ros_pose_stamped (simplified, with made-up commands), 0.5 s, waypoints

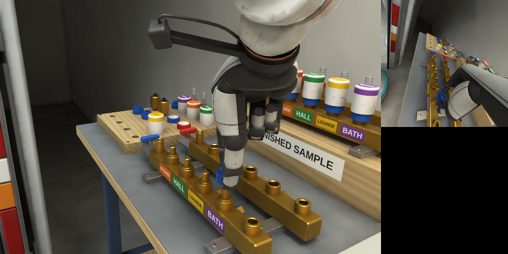R 494 -375 974, 0 1 -100, 66 75 0, 16, tips 22 40 176, 22 91 177, 10 64 89, -14 61 80, -31 59 72. Base. Camera 153 -672 1202, 62 70 -34, 75 -66 2
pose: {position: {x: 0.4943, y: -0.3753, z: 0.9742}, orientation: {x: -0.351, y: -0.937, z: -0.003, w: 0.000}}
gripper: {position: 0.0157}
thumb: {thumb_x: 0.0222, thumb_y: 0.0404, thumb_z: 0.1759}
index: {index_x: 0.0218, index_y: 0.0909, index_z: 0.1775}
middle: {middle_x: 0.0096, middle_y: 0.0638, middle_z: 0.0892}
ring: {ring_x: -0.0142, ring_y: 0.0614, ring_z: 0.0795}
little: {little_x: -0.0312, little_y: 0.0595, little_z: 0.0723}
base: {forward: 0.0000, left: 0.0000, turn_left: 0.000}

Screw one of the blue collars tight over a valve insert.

pose: {position: {x: 0.4936, y: -0.3748, z: 0.9633}, orientation: {x: -0.351, y: -0.936, z: -0.003, w: 0.001}}
gripper: {position: 0.0002}
thumb: {thumb_x: 0.0227, thumb_y: 0.0533, thumb_z: 0.1725}
index: {index_x: 0.0237, index_y: 0.0780, index_z: 0.1738}
middle: {middle_x: 0.0096, middle_y: 0.0639, middle_z: 0.0891}
ring: {ring_x: -0.0144, ring_y: 0.0618, ring_z: 0.0792}
little: {little_x: -0.0307, little_y: 0.0594, little_z: 0.0724}
base: {forward: 0.0001, left: 0.0000, turn_left: 0.000}
